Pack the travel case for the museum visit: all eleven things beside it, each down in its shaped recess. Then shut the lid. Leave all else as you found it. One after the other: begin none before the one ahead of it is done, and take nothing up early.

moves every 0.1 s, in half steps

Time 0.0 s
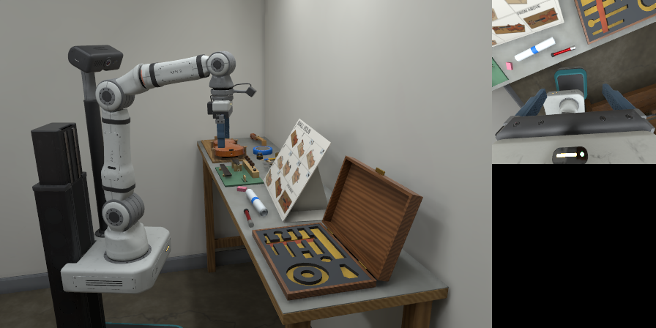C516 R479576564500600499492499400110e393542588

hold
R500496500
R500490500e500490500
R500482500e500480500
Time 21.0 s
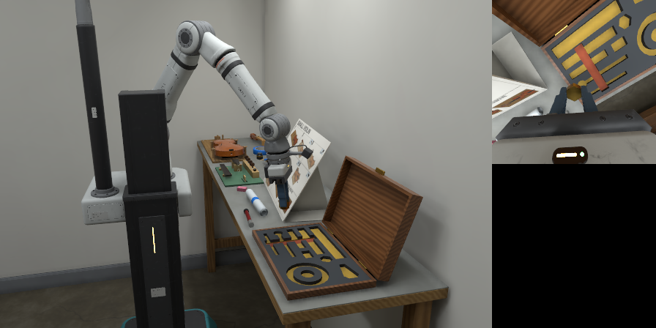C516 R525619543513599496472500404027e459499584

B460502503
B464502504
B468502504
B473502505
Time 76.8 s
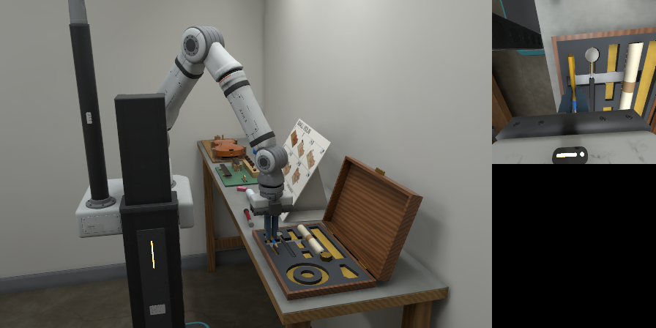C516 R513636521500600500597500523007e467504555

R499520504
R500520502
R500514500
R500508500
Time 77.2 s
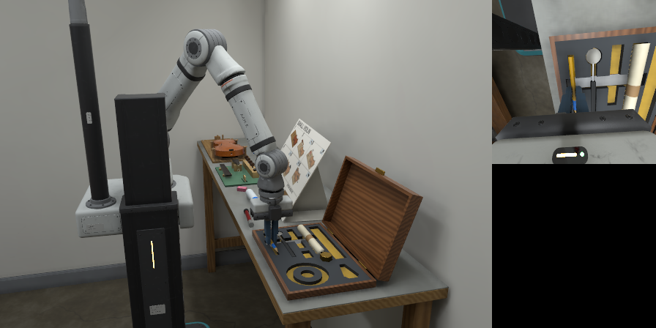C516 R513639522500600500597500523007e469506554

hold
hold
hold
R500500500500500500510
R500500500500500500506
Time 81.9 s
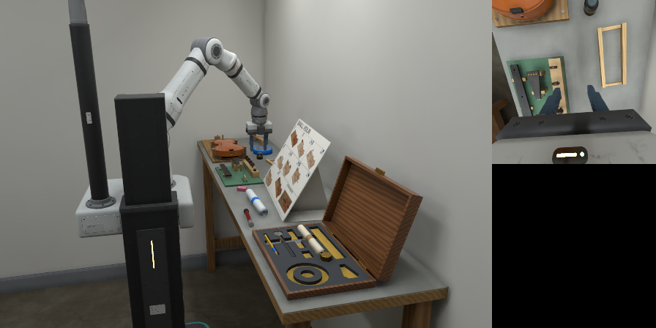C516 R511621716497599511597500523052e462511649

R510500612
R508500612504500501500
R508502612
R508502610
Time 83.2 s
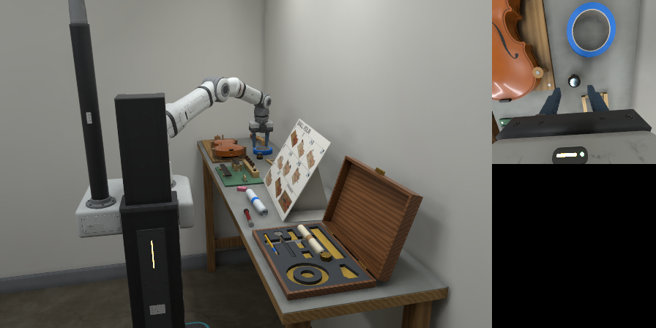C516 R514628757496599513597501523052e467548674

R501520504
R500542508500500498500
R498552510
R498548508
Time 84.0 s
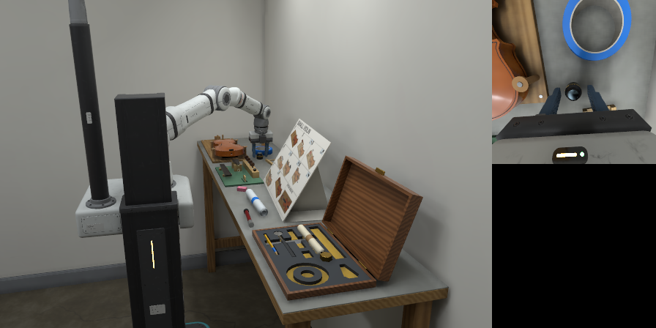C516 R514642759497599514597500523052e468558676

hold
R500500500500500500460
R500500500500500500460
R500500498500500500460
R500498498500500500460
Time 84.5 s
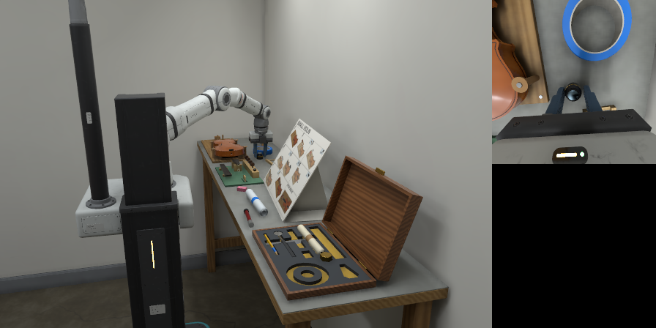C516 R514642759497599514597500523037e468558676

R500498500
hold
hold
hold
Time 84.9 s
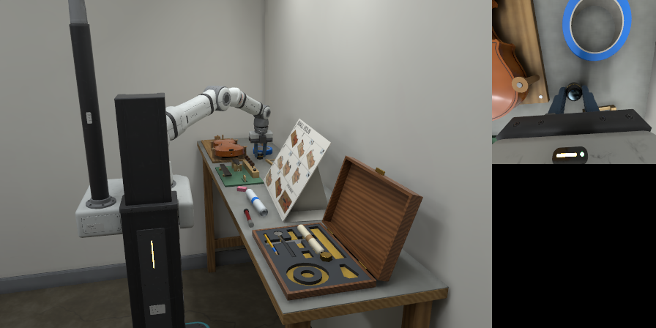C516 R514642759497599514597500523031e468558676

R500470500
R500440498
R498414487
R497406473
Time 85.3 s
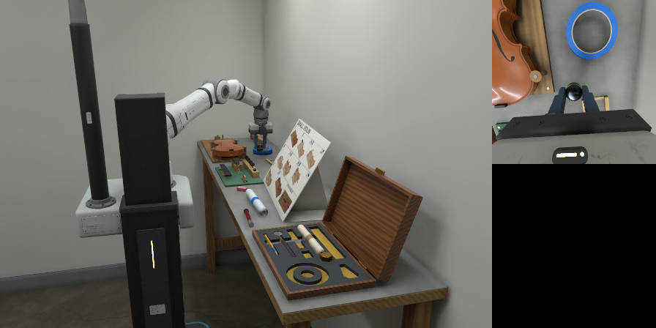C516 R514628757497599514597499523031e467550674

R498420442
R494450411
R493476394
R492490390
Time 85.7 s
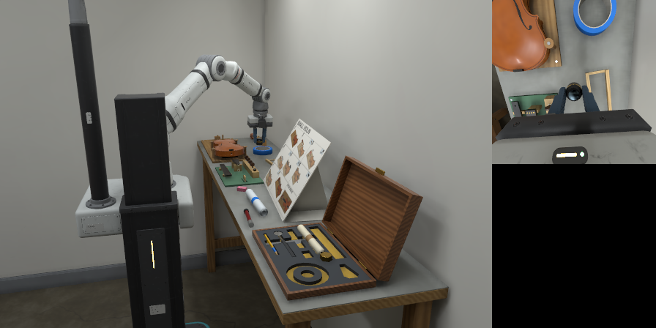C516 R513619741497599514597499523031e464527663

R492498390
R492500388
R494498389
R494498389
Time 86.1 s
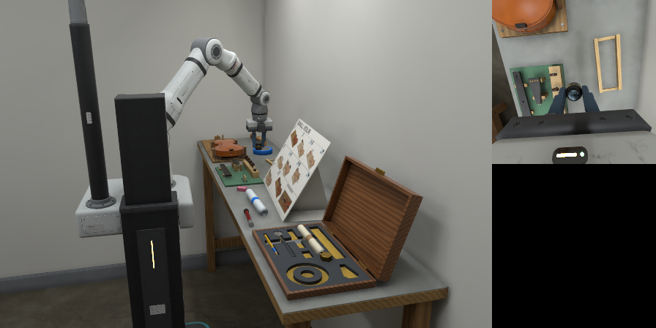C516 R511619717497599514597499523031e462511649

R492498390
R492498390
R494500389
R496500389
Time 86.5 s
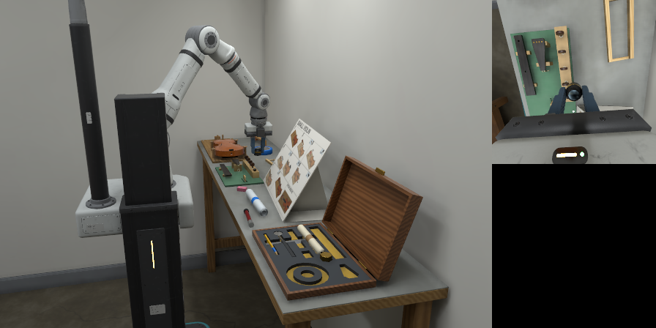C516 R509619690497599514597500523031e459501636

R496498389
R498498389
R502500390
R504500391
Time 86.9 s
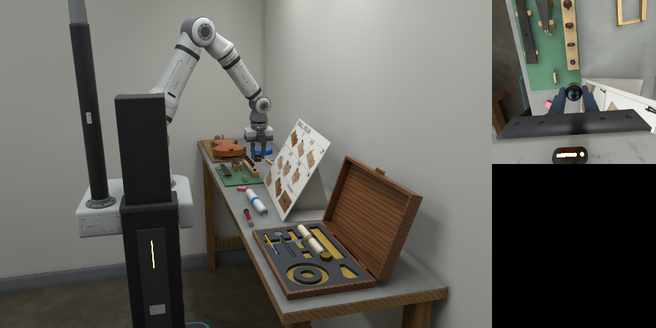C516 R509619666497599514597500523031e457495624

R506500389
R508498389
R512498390
R514500391
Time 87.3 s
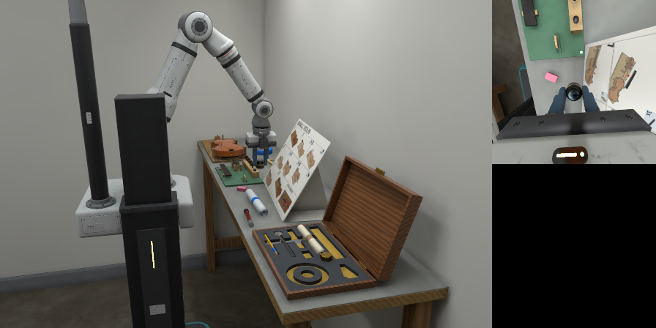C516 R510619645497599514597500523031e456491612

R514500391
R514500391
R514500391
R516500391
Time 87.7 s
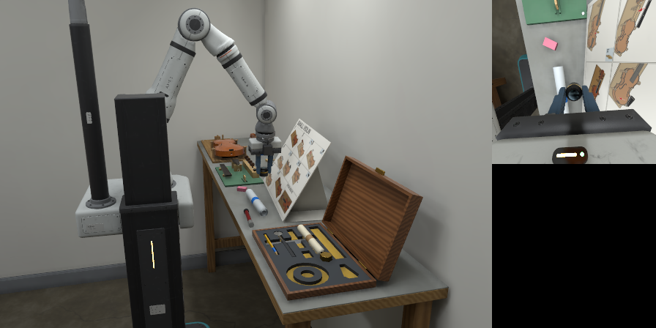C516 R513619618497599514597500523031e456490602

R516498391
R516498391
R516500391
R515500397
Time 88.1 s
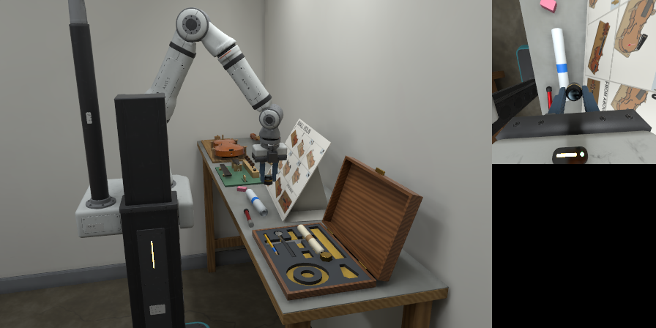C516 R516619594497599514597500523031e457490592

R513500419
R509500447
R505500475
hold
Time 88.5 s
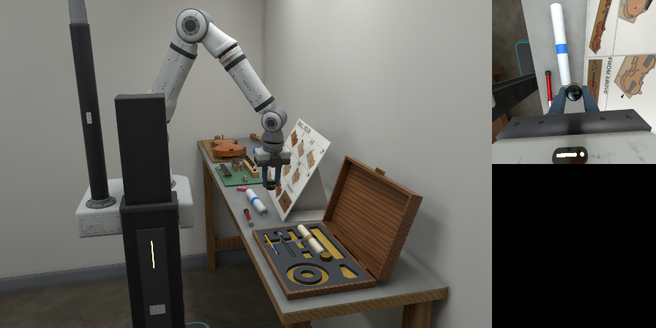C516 R517619584497599513597500523031e459491587

hold
R502500500
hold
hold
B497500500
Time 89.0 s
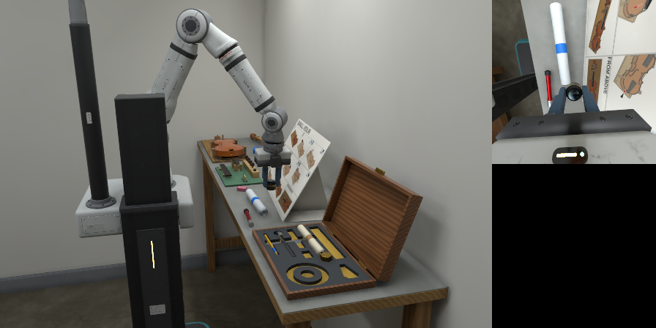C516 R517619584497599513597500523031e459491587

B490500502
B480500504
B471500506
B464500508
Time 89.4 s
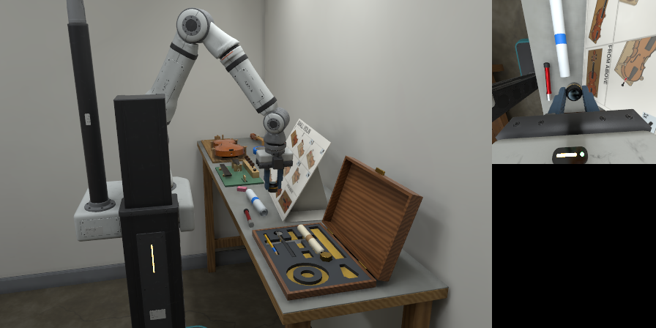C516 R518619579497599513597500523031e460491579

B461500510
B460500510
B463499509
B470499507
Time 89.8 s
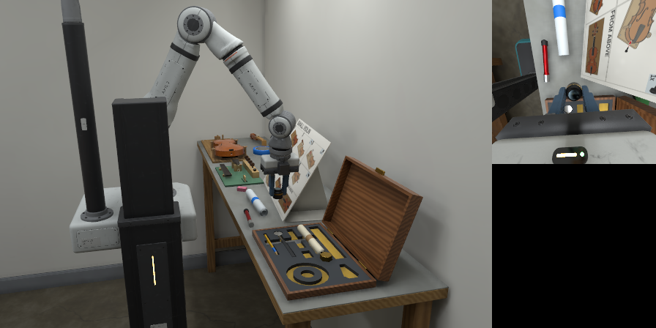C516 R521619562496599513597500526031e463491564

B479499503
B489498500
hold
hold
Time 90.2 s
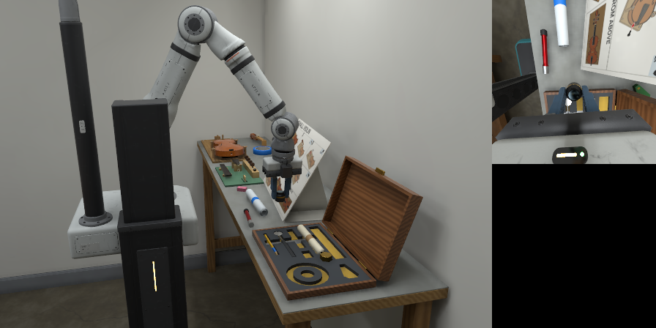C516 R522619558496599513596500526031e464491558

hold
R505500475 B500500500
R509500449
R512500421500502500500
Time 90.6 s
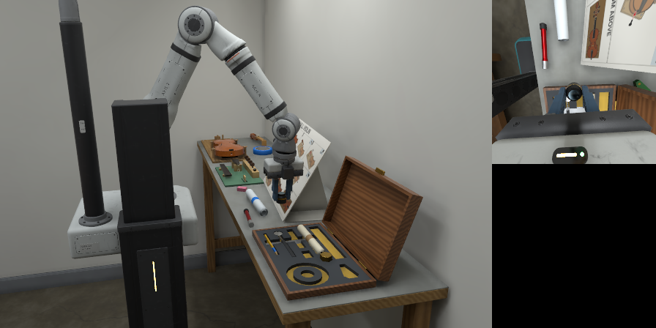C516 R523619552496599513596500526031e465491556

R515500407
R516500401
R517500399500502500500
R517500399
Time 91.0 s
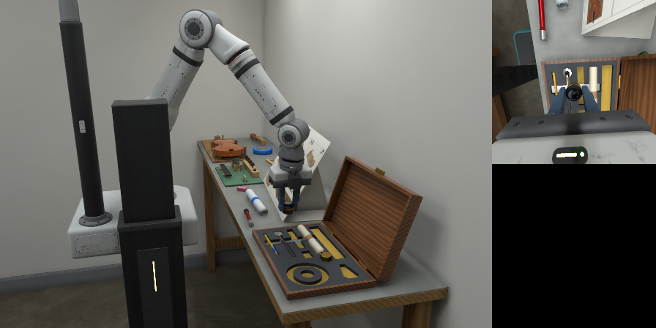C516 R526619531496599514597500525031e468495546

R519500400
R519500400
R517500399
R517500399498502500500
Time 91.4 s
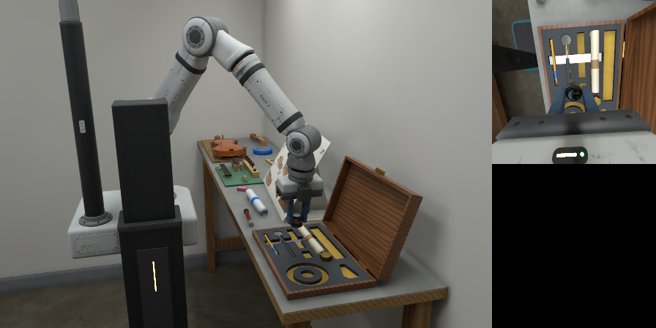C516 R530619509496599514597500525031e471500535

R517502399
R516510401500502500500
R515520407
R512542431
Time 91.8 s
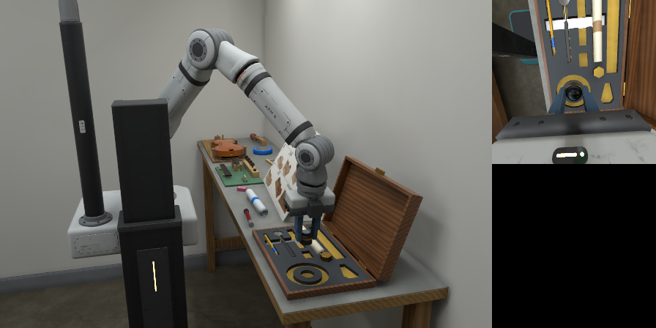C516 R533621488496599514597500523031e475508523

R506560458
R504558482
R501542496
R500522502
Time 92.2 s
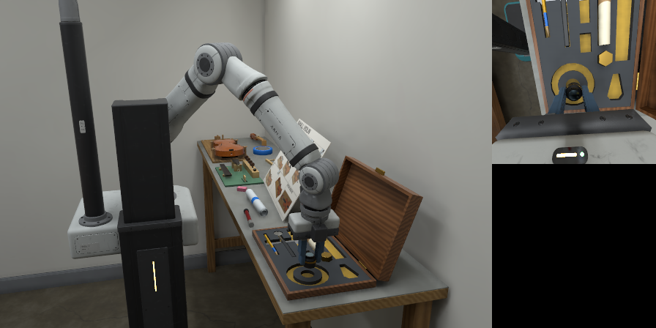C516 R534632482496599514597500523031e480515518

hold
hold
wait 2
R498508500
R494516499
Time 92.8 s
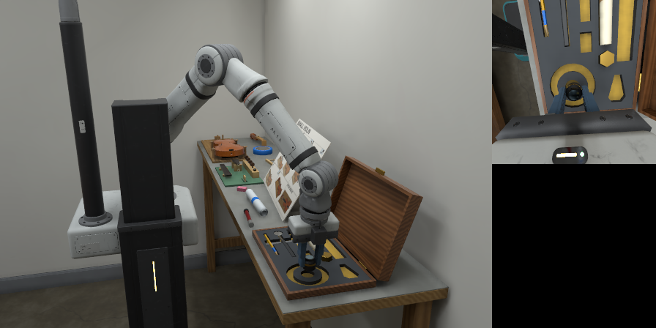C516 R534634482496599513597500523031e480516517

R494514499
R498506500
hold
hold
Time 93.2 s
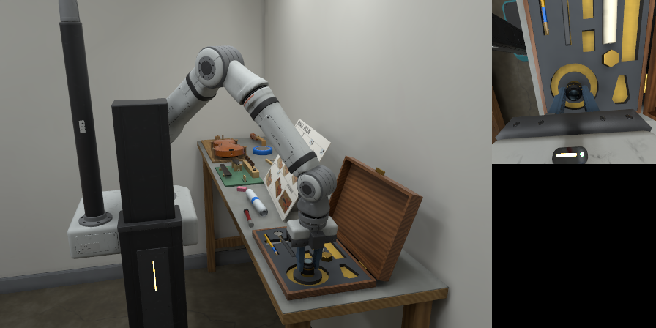C516 R533636482496599514597500523031e480517517

hold
R500498500500492498500
R500498500500484498500
R500498500500480500500
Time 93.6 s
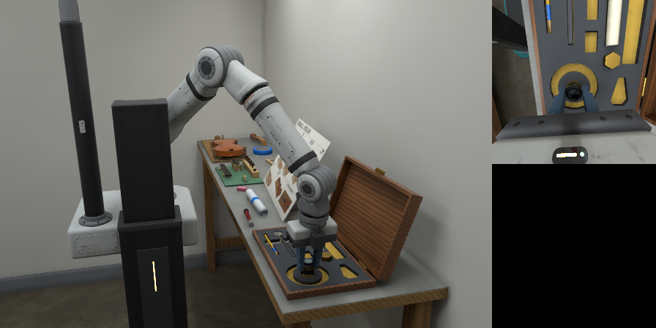C516 R533636482496599514595500531031e480517517

R502498500500478500500
R500502500500482500500
R500506500500490500500
R500510500
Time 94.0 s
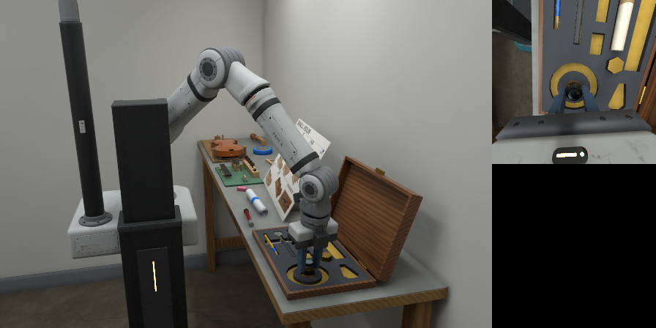C516 R533636481495599513591500541031e481517517

R500514500
R500514500
R500514500
hold
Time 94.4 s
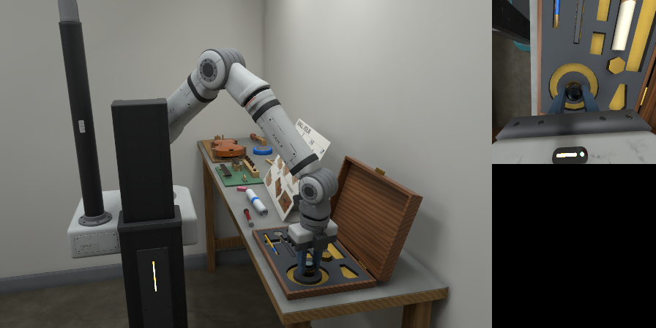C516 R533638482495599513591499541031e482518516

R500514500
hold
hold
R500498500498500500510
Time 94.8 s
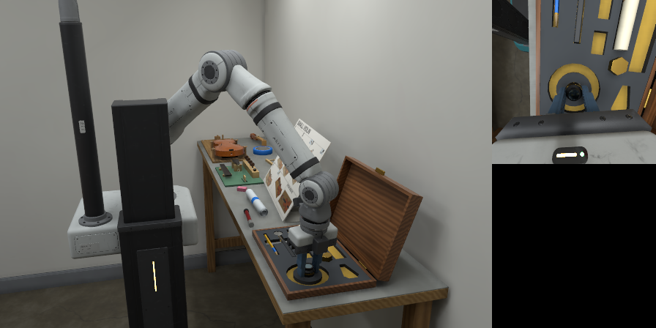C516 R533639482494599513591500541031e482519516

R500500500498500500506
hold
hold
R500498500
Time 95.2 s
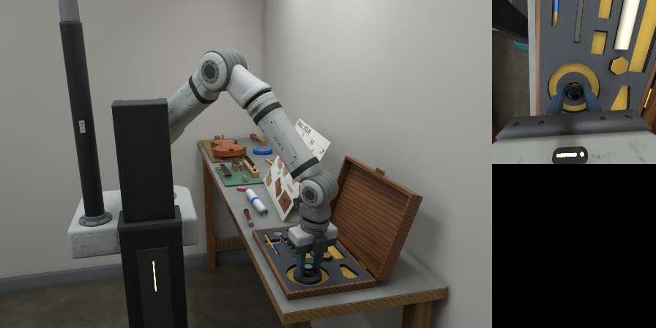C516 R533639482494599512591500541037e482519516

hold
hold
hold
R500474500
R500446502500500500540
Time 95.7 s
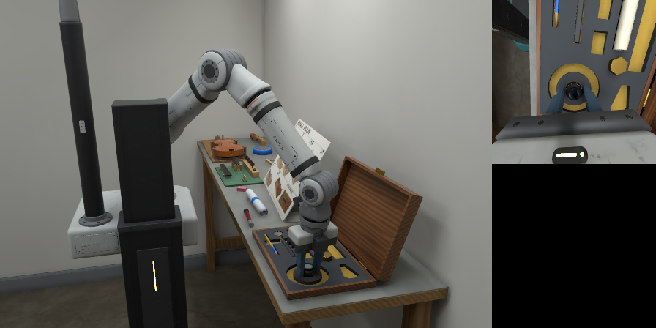C516 R533637481494599512591500541037e482518517

R495424515500500498540
R490420537500500500540
R483442564500502500540
R476472587500502500540
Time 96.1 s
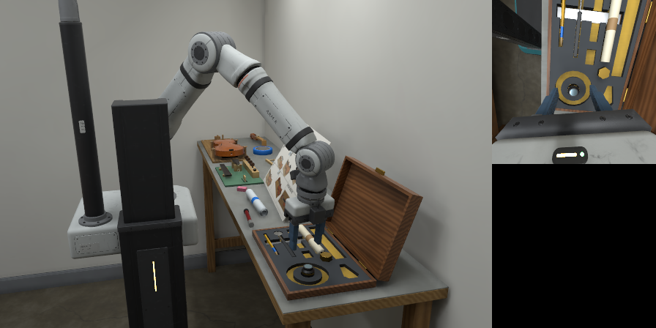C516 R531622489495599512592499540065e475507524

R474490599498502500540
R473496601498504500536
R471498600
R471500600498502500500
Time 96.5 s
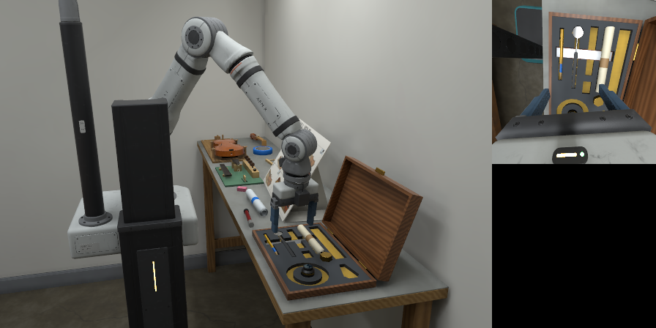C516 R526621511496599511592499538101e470498536

R471500600498502500500
R471498602500502500500
R471498600500502500500
R473500601500502500500
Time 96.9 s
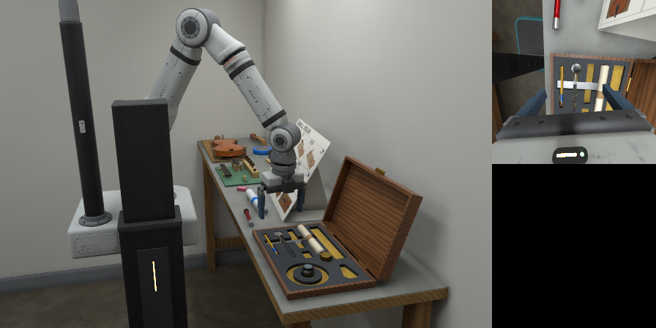C516 R520621533497600509593500537110e465493548

R473500601500504500500
R471500600
R471498600498502500500
R472498598498502500500
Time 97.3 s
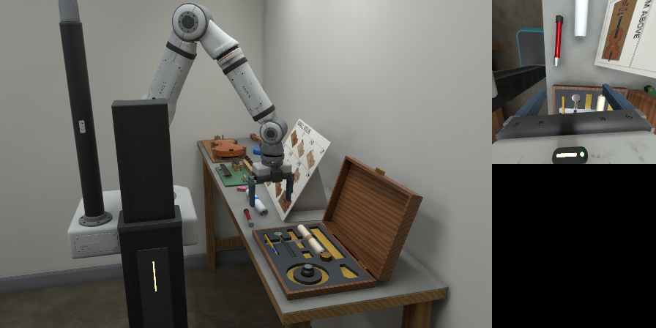C516 R514621555497600508594500535110e460489558

R471500600500502500500
R474500599500502500500
R474500599498504500500
R475500593
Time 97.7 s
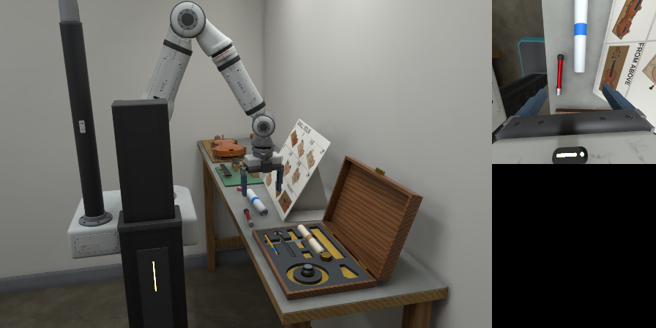C516 R509621574498600507594500533110e456487568

R481500572
R488500547
R496498522
R498498508500502500500
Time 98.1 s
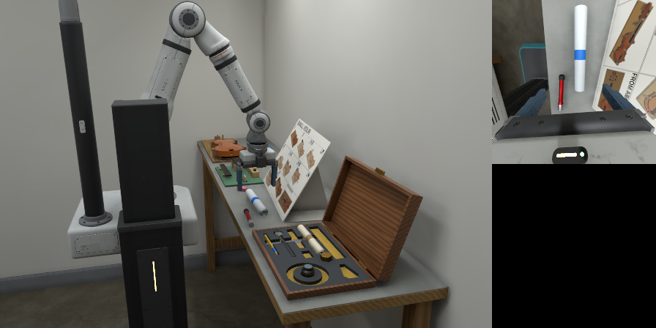C516 R505622588498600506595500532110e455487572

hold
hold
hold
B504500500
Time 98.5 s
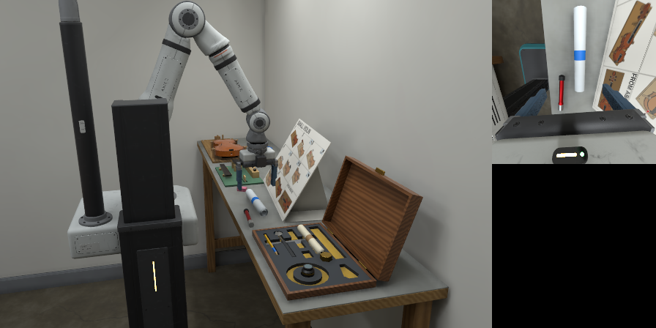C516 R505621588498600506595500532110e455487573

B511500501
B518500502
B525500503
R500500500 B532500504
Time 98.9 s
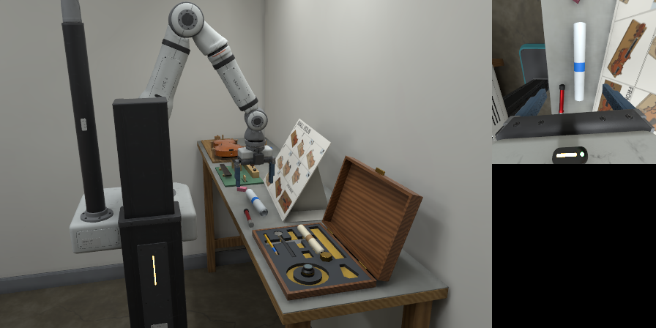C516 R503621597498600506595500532110e453487580

B539500506
B544501508
B548501509
B551501509
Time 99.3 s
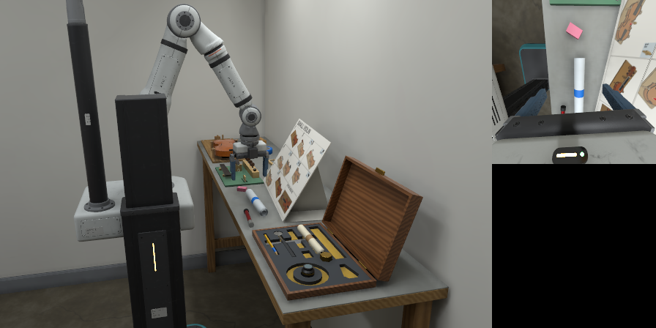C516 R498621617498600506595500532110e449487598

B554501510
B555501510
B555501509
B553501509
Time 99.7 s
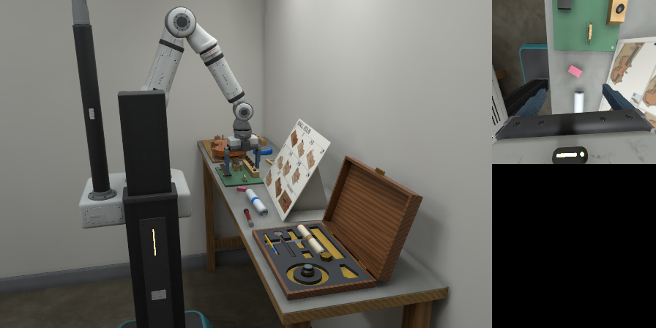C516 R493621639498600506594500534110e443487622

B551501509
B548501508
B543501507
B537501506
